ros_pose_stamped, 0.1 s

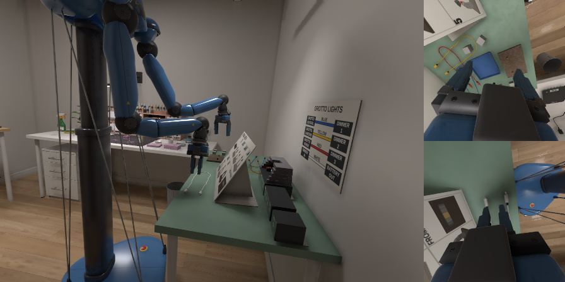R 376 -135 104, -7 -27 -96, -96 28 -1, 22. L 562 290 224, 6 -1 -100, -65 76 -4, 94. Base. Camera 331 -978 422, 13 97 -20, 99 -11 8
right_pose: {position: {x: 0.3763, y: -0.1355, z: 0.1042}, orientation: {x: 0.593, y: -0.793, z: 0.088, w: 0.111}}
right_gripper: {position: 0.0222}
left_pose: {position: {x: 0.5618, y: 0.2904, z: 0.2244}, orientation: {x: -0.345, y: 0.938, z: -0.013, w: 0.027}}
left_gripper: {position: 0.0940}
base: {forward: 0.0000, left: 0.0000, turn_left: 0.000}

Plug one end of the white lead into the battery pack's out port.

right_pose: {position: {x: 0.3487, y: -0.1319, z: 0.0757}, orientation: {x: 0.597, y: -0.783, z: 0.105, w: 0.136}}
left_pose: {position: {x: 0.5625, y: 0.2903, z: 0.2241}, orientation: {x: -0.345, y: 0.938, z: -0.012, w: 0.027}}
base: {forward: 0.0002, left: -0.0001, turn_left: 0.000}
